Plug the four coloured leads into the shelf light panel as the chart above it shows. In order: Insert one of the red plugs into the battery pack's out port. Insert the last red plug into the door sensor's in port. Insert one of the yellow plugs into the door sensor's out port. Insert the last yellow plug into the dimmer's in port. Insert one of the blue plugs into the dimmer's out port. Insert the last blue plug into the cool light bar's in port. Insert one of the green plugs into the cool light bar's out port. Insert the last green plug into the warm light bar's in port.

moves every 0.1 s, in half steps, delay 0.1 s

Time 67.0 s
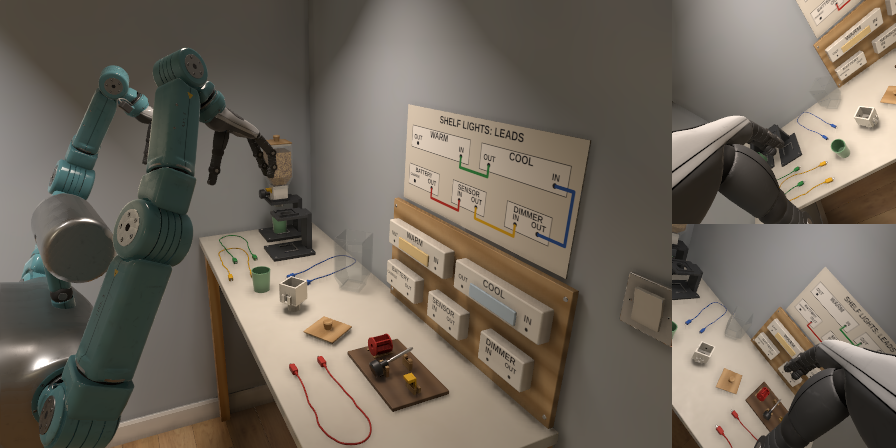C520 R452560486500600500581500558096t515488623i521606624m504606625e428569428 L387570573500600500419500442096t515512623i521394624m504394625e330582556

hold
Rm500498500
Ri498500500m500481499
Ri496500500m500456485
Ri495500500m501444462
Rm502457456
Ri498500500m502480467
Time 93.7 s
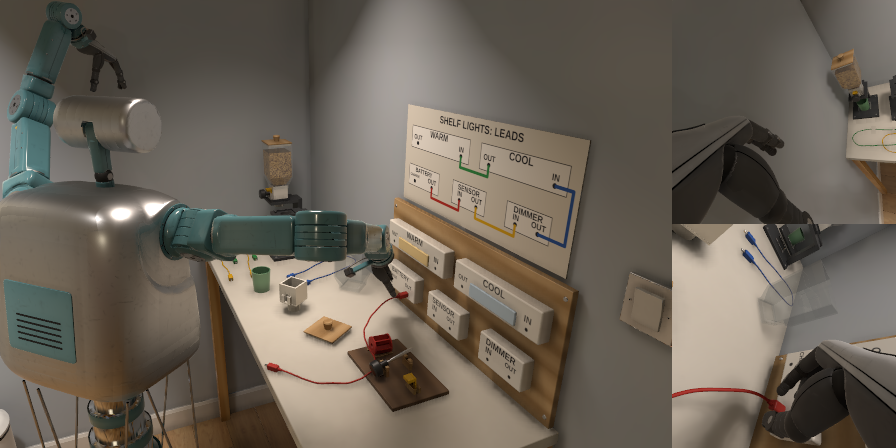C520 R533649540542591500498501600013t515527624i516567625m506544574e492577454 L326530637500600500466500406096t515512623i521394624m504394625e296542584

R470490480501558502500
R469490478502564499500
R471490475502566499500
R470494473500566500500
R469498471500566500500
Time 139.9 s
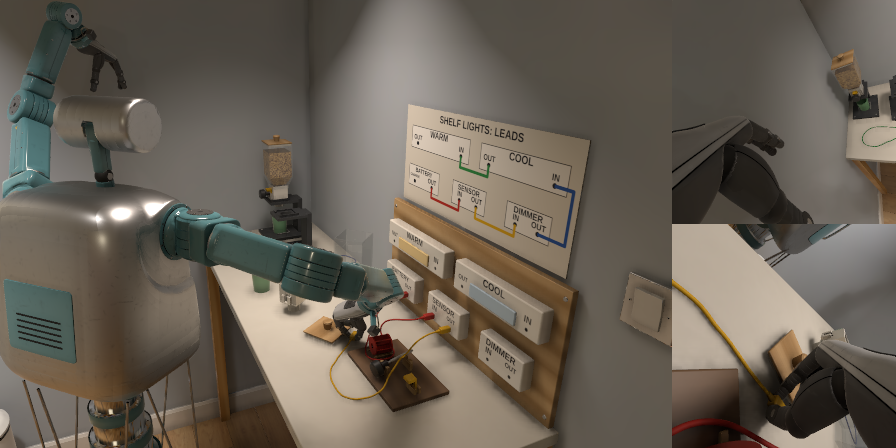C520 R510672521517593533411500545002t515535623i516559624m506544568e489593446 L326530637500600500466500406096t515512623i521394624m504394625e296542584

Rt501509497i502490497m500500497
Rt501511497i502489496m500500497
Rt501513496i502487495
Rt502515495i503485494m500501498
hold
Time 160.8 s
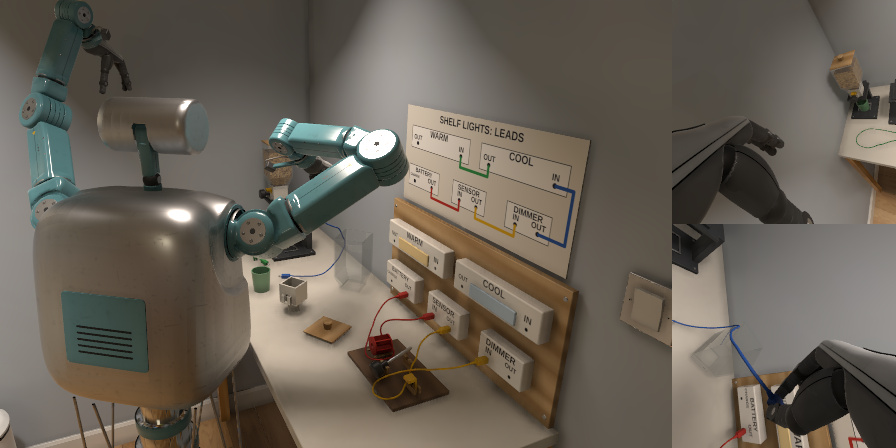C520 R504594556538591483542499591001t515536624i516559625m507545562e530566496 L337530622500600500480500402096t515512623i521394624m504394625e316542566

R597492426497462499500e537648403
R598510428497472499500e512636407
R594520423497478499500e490616400 Le497500499
R589526417499480498500e472600397
R582528409497480499500e456582386
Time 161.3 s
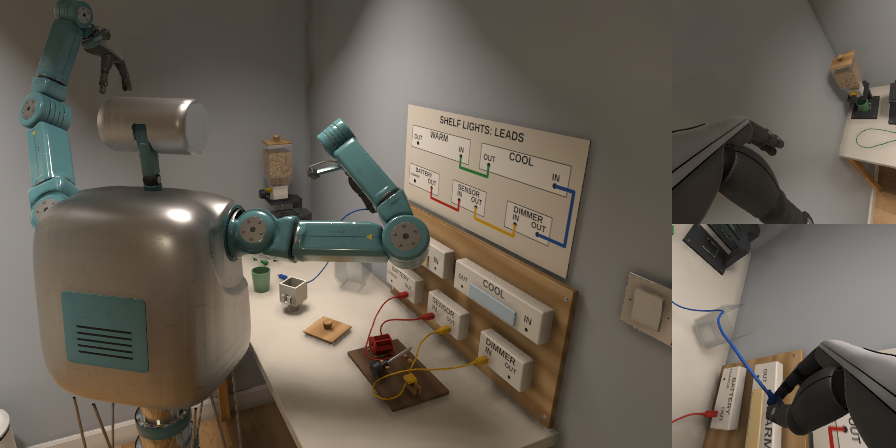C520 R526595538541591493518500598001t515536624i516559625m507545562e532600470 L337530622500600500480500402096t515512623i521394624m504394625e316542565

R573528402500480500500e440566382
R563530395500478500500e423546378
R557530391499478498500e417536391
R554530388499480498500
R547534386499480498500
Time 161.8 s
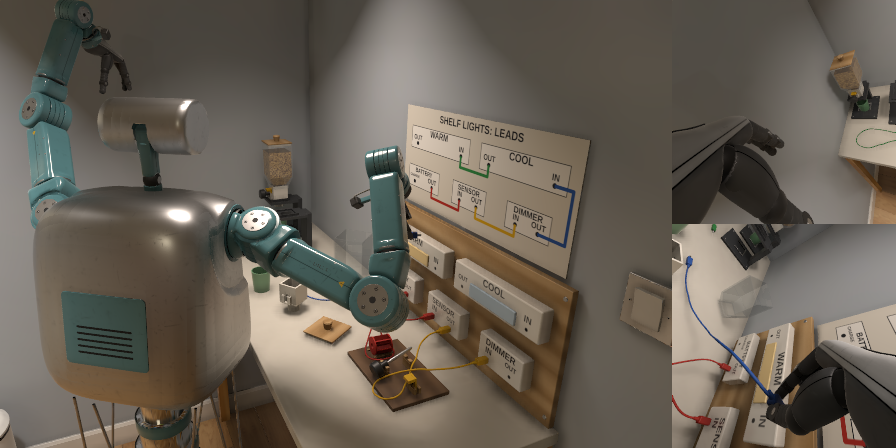C520 R545604509542591501498500600001t515536624i516559625m507545562e513613442 L337530622500600500480500402096t515512623i521394624m504394625e316542565

R540536385499478498500
R535536383497478499500e454536476
R533538383497480499500t502515495i502484494e464528484
R537544388498480501500t502517494i503483493e471520488
R542554395498480501500
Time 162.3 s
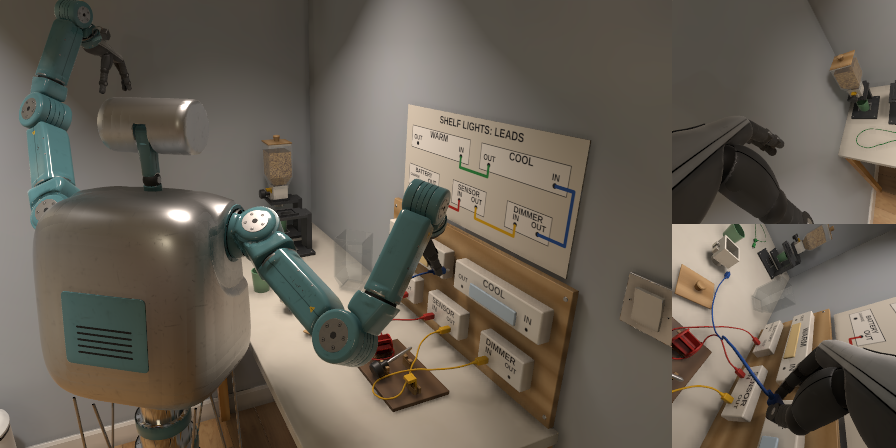C520 R554614479541591509479499598001t515536624i516559625m507545562e501622436 L337530622500600500480500402096t515512623i521394624m504394625e316542565

R547564401497480499500
R549578413497482499500
R553590427497484499500e496488491
R556598445497486499500e503488497
R557606460497488499500
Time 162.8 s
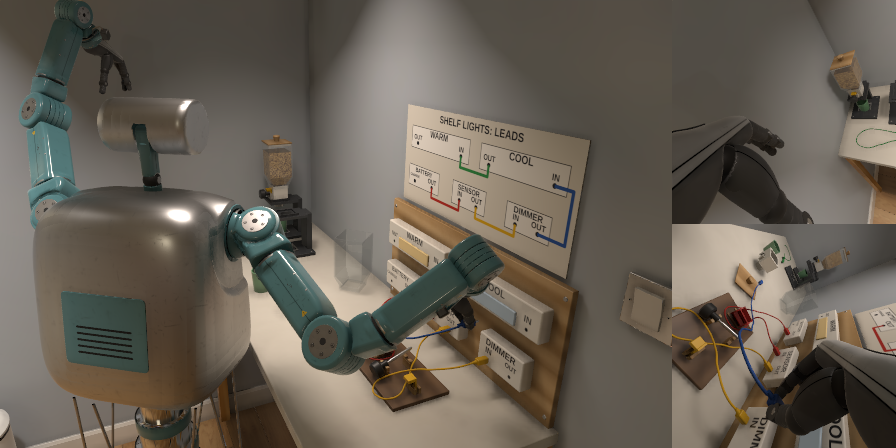C520 R566632459539591516465499594001t515536624i517559625m507545562e499621434 L337530622500600500480500402096t515512623i521394624m504394625e316542565

R552604479497490499500
R542592492
R530568499497496499500
R519542503
R510520503
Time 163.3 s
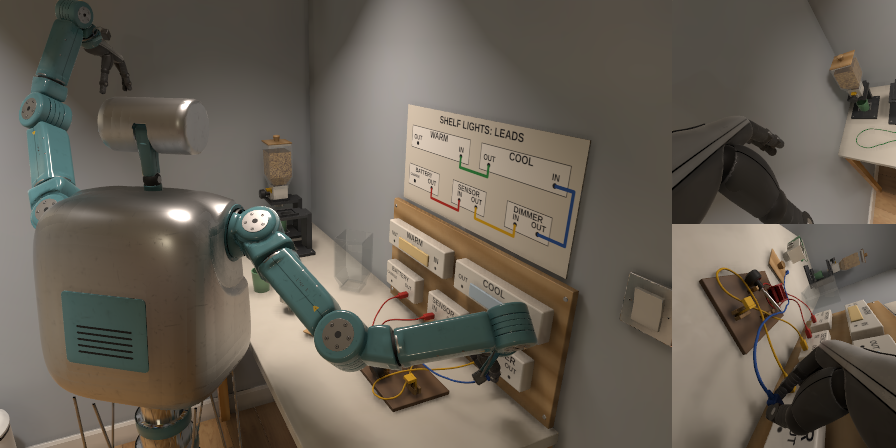C520 R576654455538591518459499591001t515536624i517559625m507545562e505623439 L337530622500600500480500402096t515512623i521394624m504394625e315542565

R505506502498500501500t502512496i501488496
Rt502507498i500493498
hold
hold
R505500502499494498500
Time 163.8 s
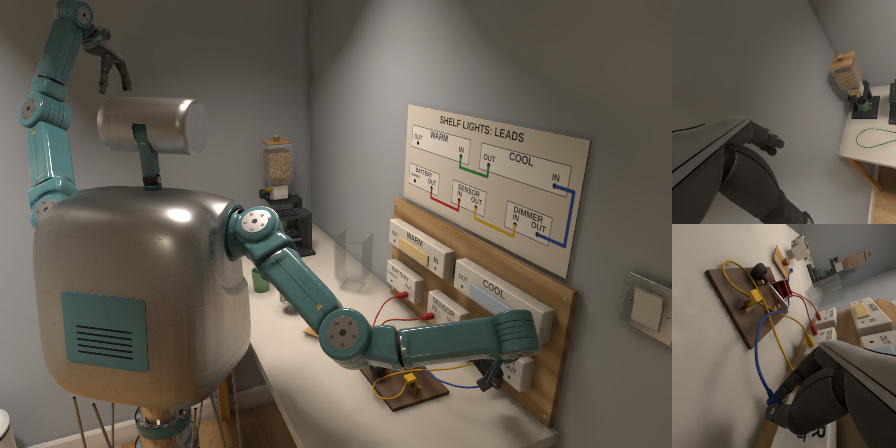C520 R577656455538591517459500591002t516535624i516560625m507545562e505623439 L337530622500600500480500402096t515512623i521394624m504394625e315542565

R513500506501488497500
R516500507
R513500506500496500500
R509500505
R509498505
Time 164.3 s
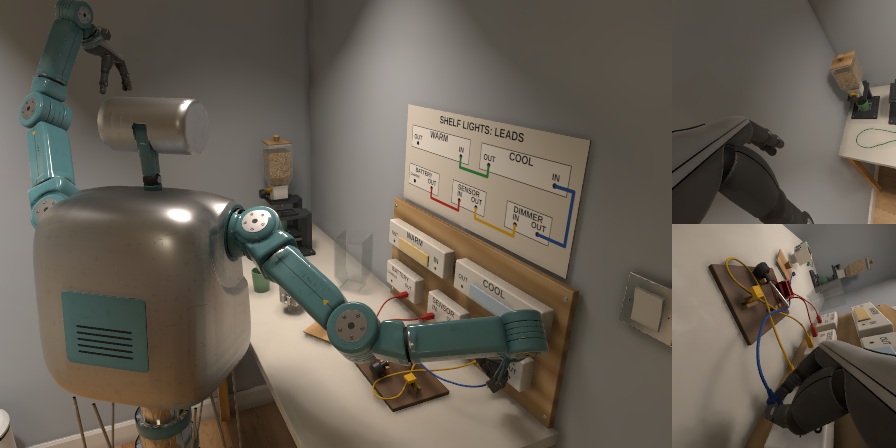C520 R580656457538590520453500588002t516535624i516560625m507545562e509620442 L337530622500600500480500402096t515512623i521394624m504394625e315542565

R510500504500498500500
R510500504500496500500t499507498
Rt499509497i502490496
Rt498511497i502488496
Rt498513496i502486495
